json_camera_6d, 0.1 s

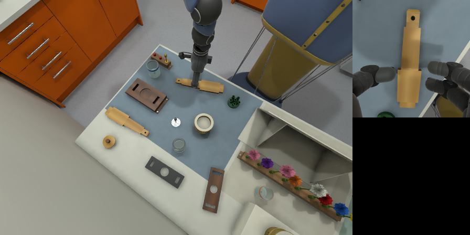R 100 -197 816, 4 33 94, 22 -92 31, 48, tips 0 -36 159, 15 34 160, -15 34 160. Base. Camera 782, -4 -33 -94
{"arm": {"position": [0.100, -0.197, 0.816], "rotation": [-0.974, -0.200, 0.107, 0.224, -0.923, 0.312], "gripper": 0.048, "thumb": [0.000, -0.036, 0.159], "index": [0.015, 0.034, 0.160], "middle": [-0.015, 0.034, 0.160]}, "base": [0.000, 0.000, 0.000]}

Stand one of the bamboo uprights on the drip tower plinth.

{"arm": {"position": [0.101, -0.192, 0.826], "rotation": [-0.974, -0.200, 0.107, 0.224, -0.923, 0.312], "gripper": 0.048, "thumb": [0.000, -0.036, 0.159], "index": [0.015, 0.035, 0.160], "middle": [-0.015, 0.035, 0.160]}, "base": [0.000, 0.000, 0.000]}
